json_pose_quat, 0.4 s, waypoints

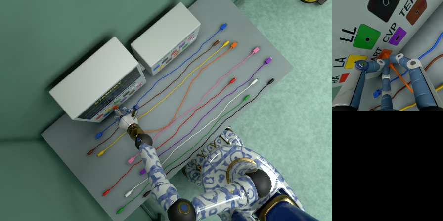R 675 241 62, 79 3 -61, -61 -6 -79, 6, tips 0 -4 141, 13 5 146, -15 4 147. Base. Camera 454 125 1274, 6 -5 -100, -66 -75 0
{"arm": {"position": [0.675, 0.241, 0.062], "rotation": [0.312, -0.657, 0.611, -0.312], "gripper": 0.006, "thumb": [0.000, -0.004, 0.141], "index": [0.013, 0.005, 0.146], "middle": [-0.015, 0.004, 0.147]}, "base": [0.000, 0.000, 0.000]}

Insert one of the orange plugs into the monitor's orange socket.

{"arm": {"position": [0.678, 0.240, 0.064], "rotation": [0.313, -0.656, 0.612, -0.313], "gripper": 0.010, "thumb": [0.000, -0.006, 0.142], "index": [0.015, 0.006, 0.146], "middle": [-0.017, 0.004, 0.147]}, "base": [0.000, 0.000, -0.001]}
